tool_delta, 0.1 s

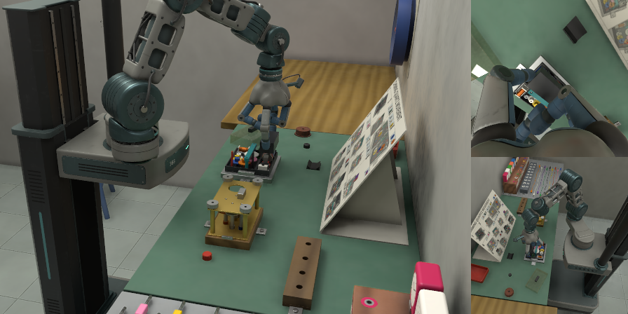R 101 526 1348, 2 100 -1, -23 -1 -97, 80, tips 0 -48 157, -23 0 98, 0 51 158, -21 0 124. Base. Camera 617, 1 40 92, 100 -2 0

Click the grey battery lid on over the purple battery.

R500498502500500500486t500508498i500500500m500485497r500500500
